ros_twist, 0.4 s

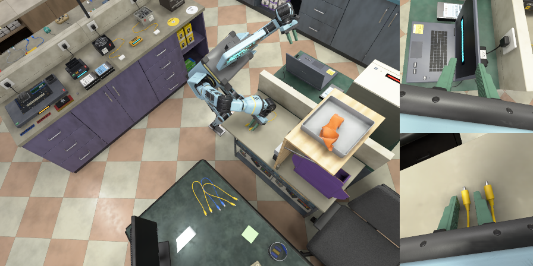R 541 -251 118, -16 -65 -74, -97 25 -1, 26. L 440 325 404, 64 -19 -74, -29 -96 -1, 34. Base. Camera 990 -953 1677, -40 25 -88, 73 67 -14

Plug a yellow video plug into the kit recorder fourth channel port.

right_twist: {linear: {x: 0.000, y: 0.000, z: 0.000}, angular: {x: 0.00, y: 0.00, z: 0.00}}
right_gripper: {position: 0.000}
left_twist: {linear: {x: 0.000, y: 0.000, z: 0.000}, angular: {x: 0.00, y: 0.00, z: 0.00}}
left_gripper: {position: 0.034}
cmd_vel: {linear: {x: 0.000, y: 0.000}, angular: {z: 0.000}}
